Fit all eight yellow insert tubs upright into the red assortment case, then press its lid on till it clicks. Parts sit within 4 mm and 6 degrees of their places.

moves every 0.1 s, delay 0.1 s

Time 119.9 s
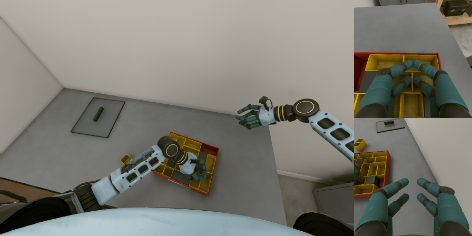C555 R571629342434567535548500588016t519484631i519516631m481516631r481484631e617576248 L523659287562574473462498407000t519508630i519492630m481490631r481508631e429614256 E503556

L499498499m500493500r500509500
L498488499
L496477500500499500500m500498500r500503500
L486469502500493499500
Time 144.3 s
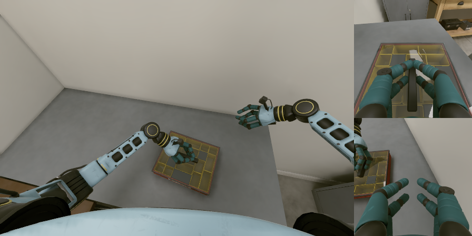C555 R571629343435567536548500588016t519484631i519516631m481516631r481484631e617576250 L512654305576558469462500407000t519506631i519493631m481485630r481513630e420610267 E503556

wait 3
R499501503 L500501503500500500500
Lt500500499i500501499m500505500r500495500
Lt500503500i500498500m500505501r500497501
R499500501 Lt500504501i500497501
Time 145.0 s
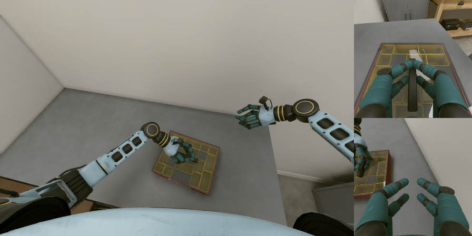C555 R571629343434567535548500588016t519484631i519516631m481516631r481484631e617576249 L512653305575558469462500407000t519507630i519493630m481486630r481515631e420610265 E503556

Li500497501
L499502499m500503500r500493499
L499501498t500501500r500492499
L499500498i500499500m500504499r500492498
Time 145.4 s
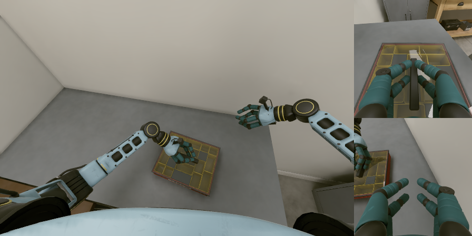C555 R571629342435567535548500588016t519484631i519516631m481516631r481484631e617576249 L512653305576558469462500407004t519510631i519490631m481487632r481515632e420610265 E503556

L499499499r500491498
L499499499m500505499r500490498
L499499498500500500500m500506498r500490497
L500499497500500501500r500489496
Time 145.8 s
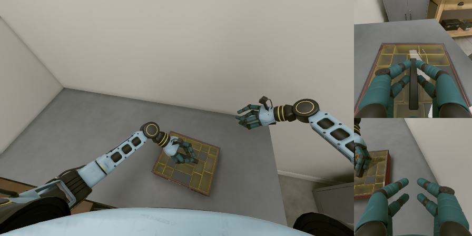C555 R571629342434567535548500588016t519484631i519516631m481516631r481484631e617576248 L511653304576558469462500407005t519511631i519489631m481486632r481515633e419610264 E503556

L500497497m500507498r500489496
L500495498m500508497r500489496
L500493498m500509497r500488496
L500492498m500510496r500488495
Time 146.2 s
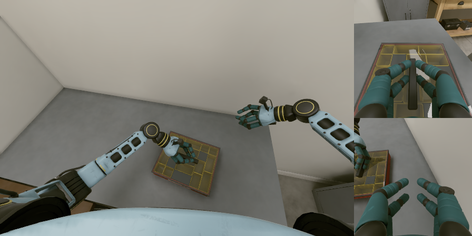C555 R571629342434567535548500588016t519484631i519516631m481516631r481484631e617576248 L511652303575559469462499407005t519511631i519489631m481485633r481513632e419610264 E503556

Lm500511496
Lm500512495r500487494
hold
Lm500513494r500487494
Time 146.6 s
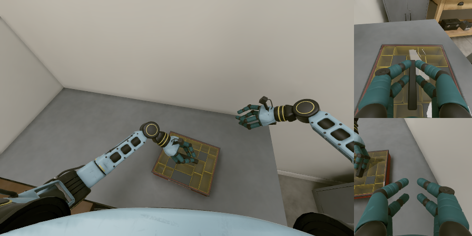C556 R571629342434567535548500588016t519484631i519516631m481516631r481484631e617576248 L511651303575558469462499407005t519511631i519489631m481485632r481513632e418609264 E503556

Lm500514494
Lt500501500i500499500
Lt500513500i500487500m500502495r500500495
L499496499t500524500i500475500m500487496r500514496
L498490499t500525500i500475500m500481496r500521496
L497483499m500478498r500523499
L492472502m500485501r500516501
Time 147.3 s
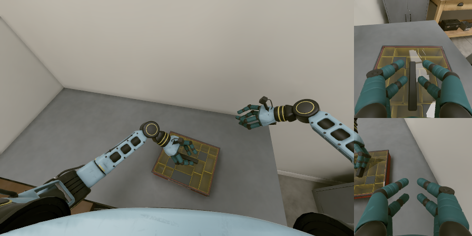C555 R571629342434567535548500588016t519484631i519516631m481516631r481484631e617576248 L511649303575558469462500407049t519534632i519468632m481474629r481526629e418609264 E503556

L486463505m500492502r500509502
L473462509r500504502
L461469514
L451476518
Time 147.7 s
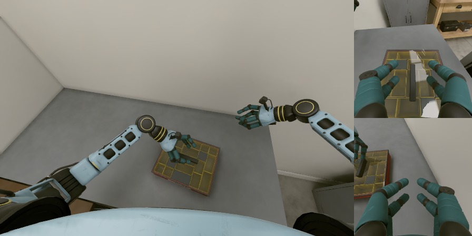C555 R571629342434567535548500588016t519484631i519516631m481516631r481484631e617576248 L506638306575559470463500407059t519538631i519463631m481462630r481538630e412606266 E503556

L447480520
R499499499 L450480518
L456479516
L465480512
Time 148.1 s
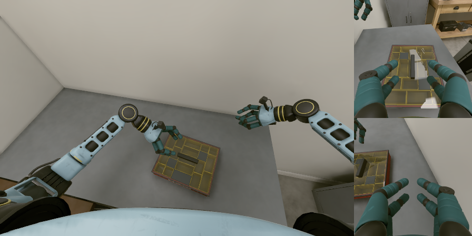C555 R571629342434567535548500588016t519484631i519516631m481516631r481484631e617576248 L490631312575558470463500407059t519538631i519463631m481462631r481538631e404602266 E503556

L473483509
L481488506
hold
hold
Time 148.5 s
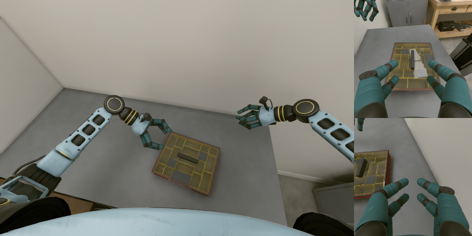C555 R571629342434567535548500588016t519484631i519516631m481516631r481484631e617576248 L482626315575558469462500407059t519538631i519463631m481462631r481538631e400599267 E503556

hold
hold
hold
hold
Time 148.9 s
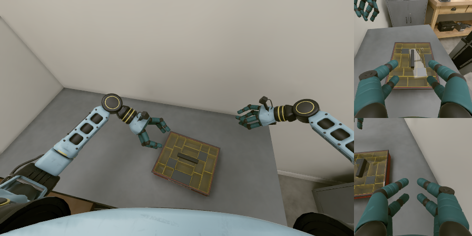C555 R571629342435567535548500588016t519484631i519516631m481516631r481484631e617576248 L481626316575558469462500407059t519538631i519463631m481462631r481538631e400599267 E503556

L499500499
hold
hold
L499500499
